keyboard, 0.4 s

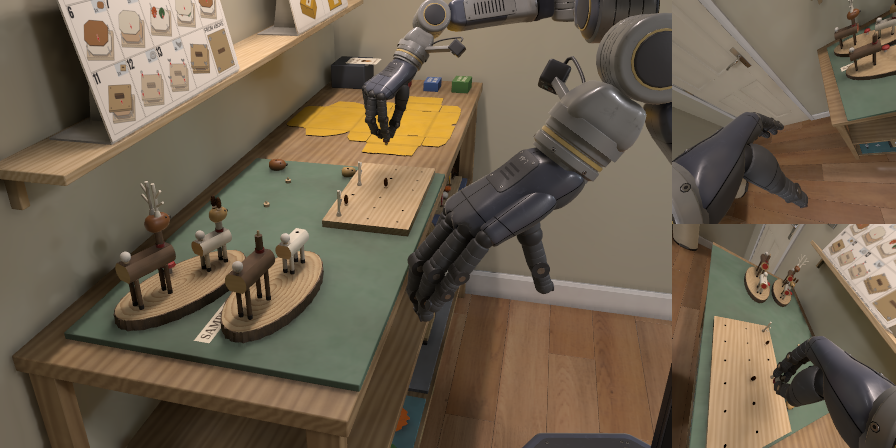R 86 432 1242, -6 100 -4, -79 -7 -61, 2, tips 14 37 124, 24 54 126, 6 55 125, -10 41 60, -21 40 54. L 123 331 513, 0 100 0, 99 0 12, 96, tips 15 12 123, 21 -106 124, 4 -106 125, -13 -107 122, -28 -104 102. Base. Camera 565, -2 45 89, 100 3 0

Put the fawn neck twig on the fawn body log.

R> a25 r17 s51 e1 x2
